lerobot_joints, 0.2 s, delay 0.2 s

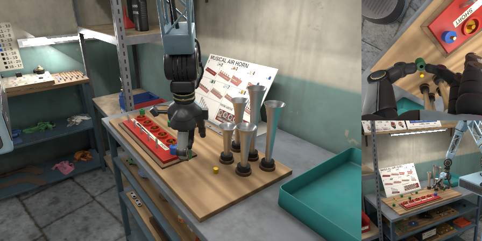R joints 21 47 20 124 -56 12 5, 592 -10 96, 7 7 -99, 72 69 10, 17, tips 0 -23 158, 30 110 169, 0 18 160, -30 103 172. Torso joints 709. Base. Camera 210 -593 523, 48 77 -42, 84 -54 -4
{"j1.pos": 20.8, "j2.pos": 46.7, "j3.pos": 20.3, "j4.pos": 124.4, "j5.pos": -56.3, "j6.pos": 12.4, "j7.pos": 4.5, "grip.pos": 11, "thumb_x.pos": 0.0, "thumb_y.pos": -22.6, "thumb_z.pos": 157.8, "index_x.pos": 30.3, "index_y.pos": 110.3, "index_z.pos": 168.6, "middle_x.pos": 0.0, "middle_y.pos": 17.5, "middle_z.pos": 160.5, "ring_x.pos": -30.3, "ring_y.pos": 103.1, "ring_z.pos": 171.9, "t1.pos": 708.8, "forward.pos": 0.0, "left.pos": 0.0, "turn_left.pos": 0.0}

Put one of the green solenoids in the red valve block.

{"j1.pos": 10.1, "j2.pos": 43.0, "j3.pos": 20.8, "j4.pos": 126.4, "j5.pos": -52.5, "j6.pos": 13.2, "j7.pos": 12.3, "grip.pos": 1, "thumb_x.pos": 0.0, "thumb_y.pos": -17.2, "thumb_z.pos": 155.7, "index_x.pos": 30.3, "index_y.pos": 102.0, "index_z.pos": 173.2, "middle_x.pos": 0.0, "middle_y.pos": 8.5, "middle_z.pos": 156.4, "ring_x.pos": -30.3, "ring_y.pos": 96.1, "ring_z.pos": 175.4, "t1.pos": 708.0, "forward.pos": 0.0, "left.pos": 0.0, "turn_left.pos": 0.0}
